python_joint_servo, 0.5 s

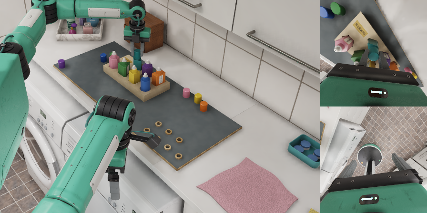R joints 111 45 -88 117 -69 98 -106, 470 -172 306, 0 0 -100, 0 -100 0, 110. L joints 96 91 -98 84 -90 88 -101, 456 712 125, 0 1 -100, 100 -9 0, 29. Torso joints 689. Base. Camera 572 -866 1101, 0 78 -63, 100 3 3
right.servo_j([1.945, 0.787, -1.544, 2.043, -1.201, 1.706, -1.856])
right.gripper.move(0.110)
left.servo_j([1.675, 1.580, -1.708, 1.475, -1.575, 1.532, -1.770])
left.gripper.move(0.029)
torso.move(0.689)
base.move(0.000, 0.000, 0.000)

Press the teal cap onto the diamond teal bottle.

right.servo_j([1.944, 0.780, -1.546, 2.035, -1.202, 1.706, -1.857])
left.servo_j([1.644, 1.573, -1.724, 1.465, -1.568, 1.487, -1.773])
left.gripper.move(0.000)
